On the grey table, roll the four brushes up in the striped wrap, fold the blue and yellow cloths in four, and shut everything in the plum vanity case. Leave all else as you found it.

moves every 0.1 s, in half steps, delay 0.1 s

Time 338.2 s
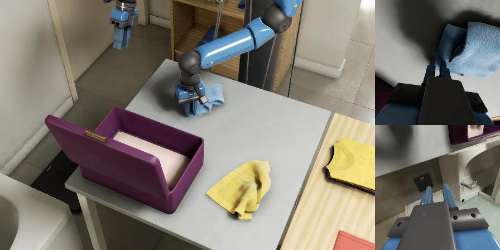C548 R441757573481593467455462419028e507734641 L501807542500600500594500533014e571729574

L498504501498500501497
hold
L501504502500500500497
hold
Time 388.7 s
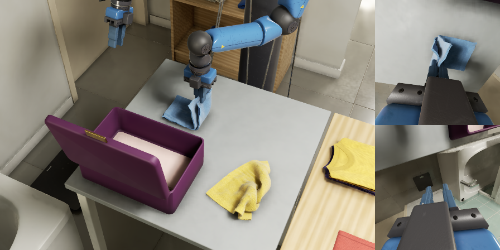C548 R437757575481592467455462419028e505734640 L508783535504600498411504546006e576731574

L459502521495500491500
L461506520496500493500
L462510519496500493500
L462516519495500491500
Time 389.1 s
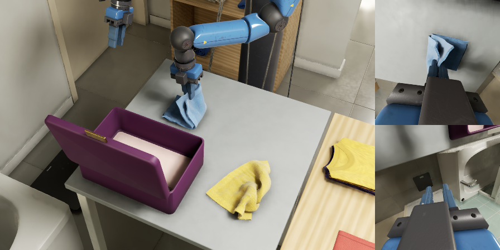C548 R437757575481592467455462419028e505734640 L499783539511599495412512545006e567727573

L464520518495500491500
L468526516495500491500
L469530515495500491500
L471532514496500493497
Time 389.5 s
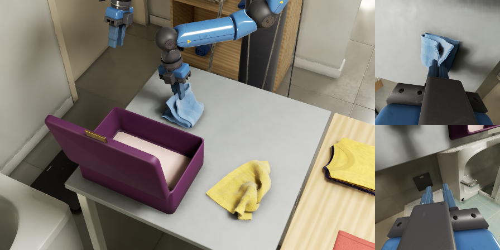C548 R437757575481592467455462419028e505734640 L492788543518598491413520545006e557723573

L475532512496500493500
L483534510496500493500
L488534507496502493500
L495530503497500495504
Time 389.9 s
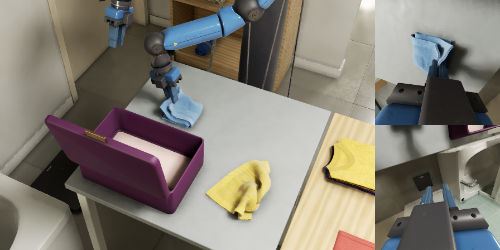C548 R437757575481592467455462419028e505734640 L486796546524596488414527544006e546716573

L498522501498500497500
L500516500
L502508499499500498500
hold
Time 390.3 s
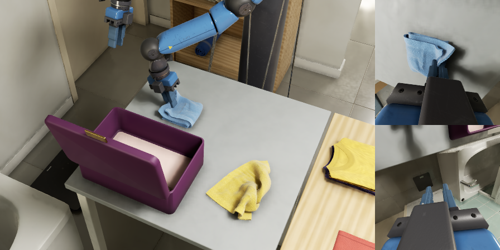C548 R437757575481592467455462419028e505734640 L485801546527595486415530544006e540711572

hold
L501502502500500500537
hold
hold
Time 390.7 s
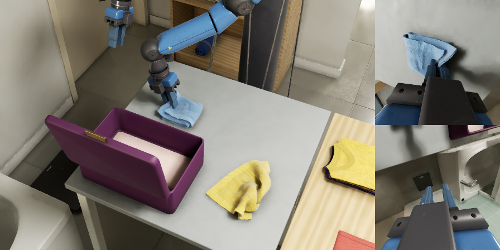C548 R437757575481592467455462419028e505734640 L486802546527595486415531544020e539710572

hold
L500498500
hold
hold
hold
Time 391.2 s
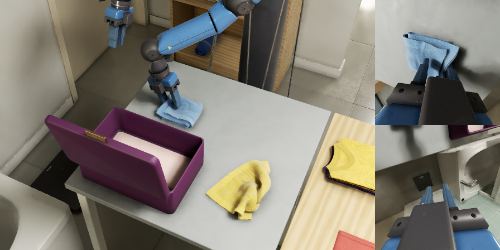C548 R437757575481592467455462419028e505734640 L486802546527595486415531544043e539710572

L500498500
L497490502501500502500
L493478504502500503500
L493460504503500510500
L498446501506500515500
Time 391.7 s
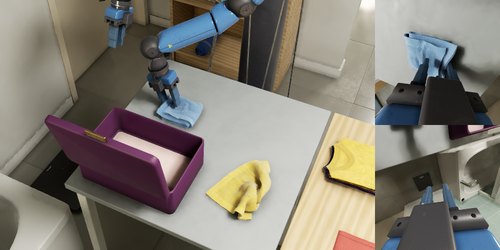C548 R437757575481592467455462419028e505734640 L484798547525596487415528544043e541712572

L521452493509500520500
L542466481509498525500
L554480474509498525500
L558490472510498526500
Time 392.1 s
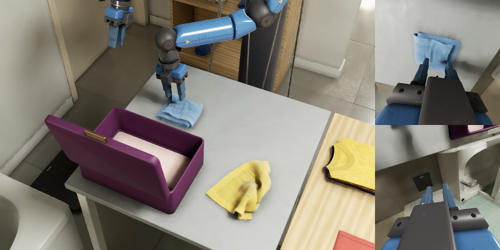C548 R437757575481592467455462419028e505734640 L490789544509599493411511545043e558723574

L556504478510498526500
L551516481510498526500
L546524484508498523500
L539528487506498519500
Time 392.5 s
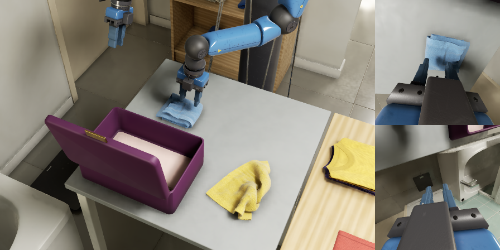C548 R437757575481592467455462419028e505734640 L502790539489599501411489544043e577731576

L526522493504498516500
L516514496503500510500
hold
L502502499
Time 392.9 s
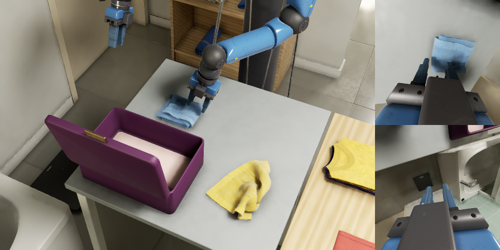C548 R437757575481592467455462419028e505734640 L507794538479598504412479543043e586733579

hold
hold
L500504500500498500500
L497510499
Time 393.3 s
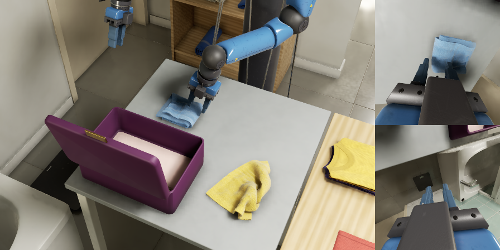C548 R437757575481592467455462419028e505734640 L507795538479598504412479543043e586733579

L497516499
L496520500499498498500
L495522498
L495522498500498500500
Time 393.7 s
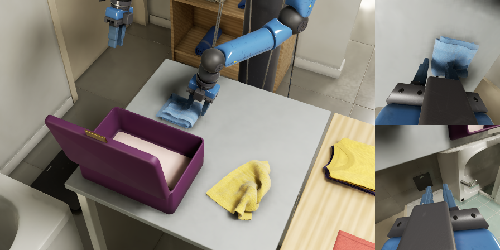C548 R437757575481592467455462419028e505734640 L506799538480598503411480541043e585733578

L495522498500496500500
L493520499
L495518498499498498500
L496516500
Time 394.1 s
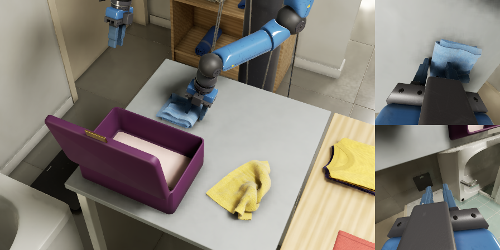C548 R437757575481592467455462419028e505734640 L505803537480598503410480540043e584732577

L496512500500498500500
L497508499
hold
hold
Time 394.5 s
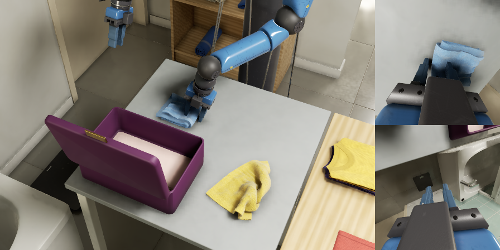C548 R437757575481592467455462419028e505734640 L504805537480598503410481539043e582732577

L497502502500500500493
L493502504
L490502503
L490502503
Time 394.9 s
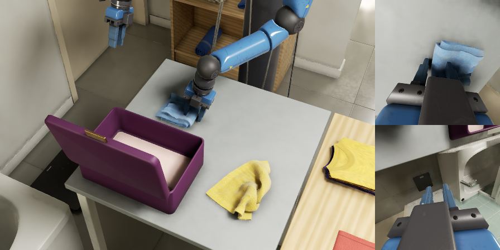C548 R437757575481592467455462419028e505734640 L503805538480598503410480539043e582732577

L493502504
L495502503499500498493
hold
L501504502500500500493
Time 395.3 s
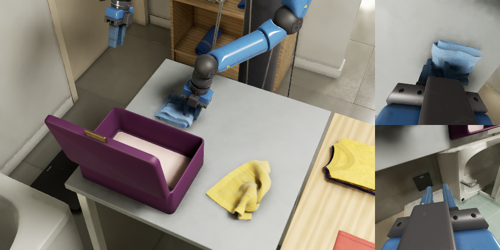C548 R437757575481592467455462419028e505734640 L501805538480598502410481539029e581732576

hold
L503504501501500497493
hold
L501504502500500500493
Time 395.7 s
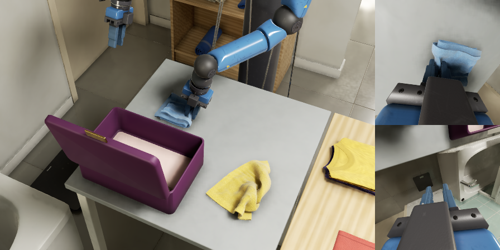C548 R437757575481592467455462419028e505734640 L501805538480598503410481539017e580732576

hold
L503506501500500500495
hold
hold
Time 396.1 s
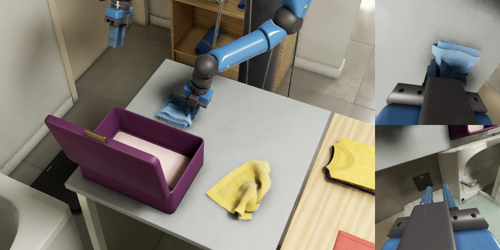C548 R437757575481592467455462419028e505734640 L501805538480598502410480539012e581732576

L501500502
L501496502499500498495
L501488502499500498504
L501478502500500500504
L500468500
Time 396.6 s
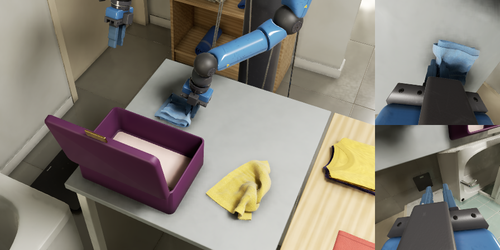C548 R437757575481592467455462419028e505734640 L501803538480598502410481539010e581732576

L499462498
L496460497497502499500
L496460497496502500504
L496460497
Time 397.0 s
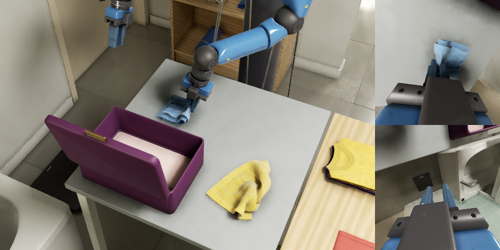C548 R437757575481592467455462419028e505734640 L501794538480598501410481540010e582732577

L497462499
L497468499
L497478499498500501500
hold
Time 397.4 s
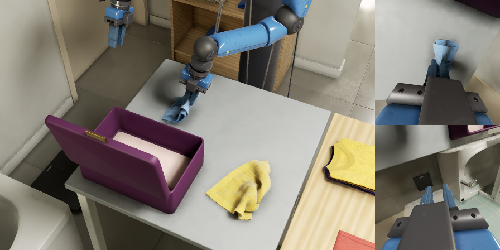C548 R437757575481592467455462419028e505734640 L500787538480598500410481540010e582732577

L500496500
hold
L500500500
hold
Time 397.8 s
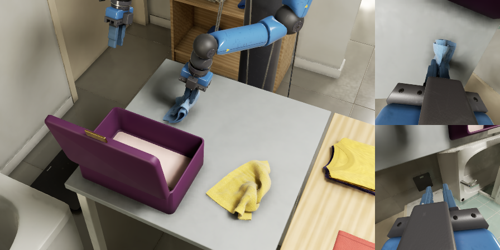C548 R437757575481592467455462419028e505734640 L500786537479598499410481540010e582732577

hold
hold
L497490499
L496478497498500501500
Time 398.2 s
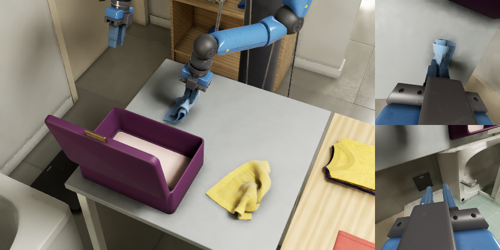C548 R437757575481592467455462419028e505734640 L500786537479598499410481540010e582732577

L491462496497500502500
L488450495497500502500
L484442493497502502500
L484440493496502505500
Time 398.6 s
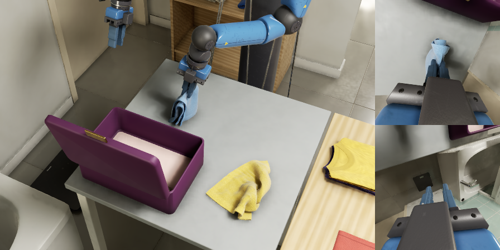C548 R437757575481592467455462419028e505734640 L498777536478597497411481540009e580732577

L481440490496500505500
L477442488495500503500
L473444485495502503500
L468446484497502504500
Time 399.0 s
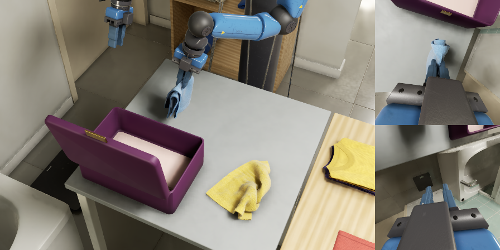C548 R437757575481592467455462419028e505734640 L493764534475597494411479542009e576730574

L463450479
L461456476499500503500
L458460473497502504500
L455462473497502504500
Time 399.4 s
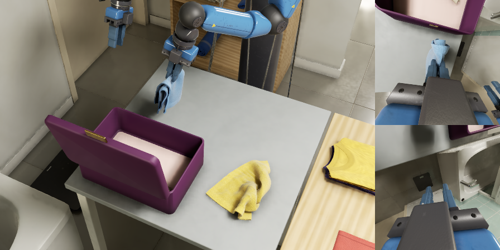C548 R437757575481592467455462419028e505734640 L485753529472596493412478543009e567727570

L454466471
L454468471499500503500
L451472470499502503500
L450478468
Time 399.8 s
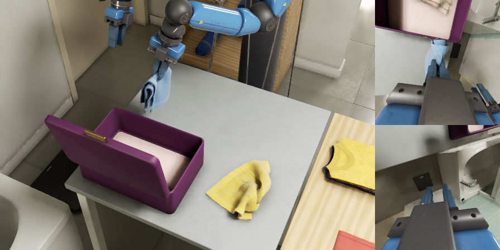C548 R437757575481592467455462419028e505734640 L474746523471595492413477543009e557721564

L449482467501500502500
L448486465
L448490465501502502500
L449492467503502501500
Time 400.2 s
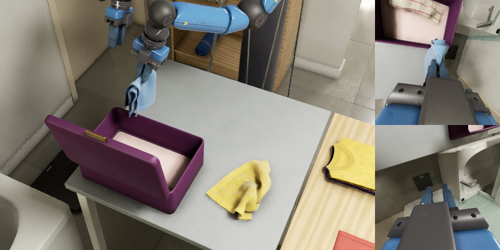C548 R437757575481592467455462419028e505734640 L463743515470595493413476544009e547712558

L449494467503502501500
L448496465
L452498467503502501500
L457498472
